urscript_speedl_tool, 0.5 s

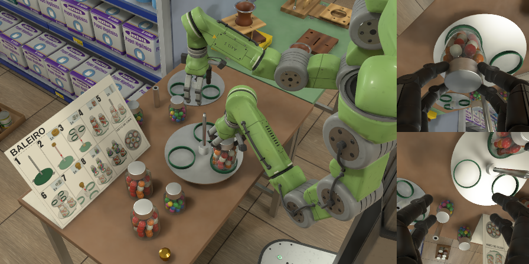R 3 959 1080, 2 100 -1, -30 0 -96, 88, tips 19 -52 147, 18 52 147, -18 52 147, -18 -52 147. L 89 1030 921, -11 94 32, -95 0 -33, 40, tips 19 28 146, 18 -28 146, -18 -26 147, -18 27 146. Base. Camera 1197, 0 73 68, 100 0 0

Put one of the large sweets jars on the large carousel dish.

speedl(in_tool([-0.001, 0.004, 0.000, 0.00, 0.00, 0.00]), a=5) # right
rq_move(76) # right
set_thumb([0.000, 0.000, 0.000]) # right
set_index([0.000, 0.000, 0.000]) # right
set_middle([0.000, 0.000, 0.000]) # right
set_ring([0.000, 0.000, 0.000]) # right
speedl(in_tool([-0.002, 0.000, -0.004, 0.00, -0.01, 0.00]), a=5) # left
rq_move(157) # left
set_thumb([0.002, 0.037, 0.006]) # left
set_index([-0.004, -0.051, 0.010]) # left
set_middle([-0.004, -0.053, 0.012]) # left
set_ring([-0.004, 0.051, 0.012]) # left
set_base([0.000, 0.000, 0.000])
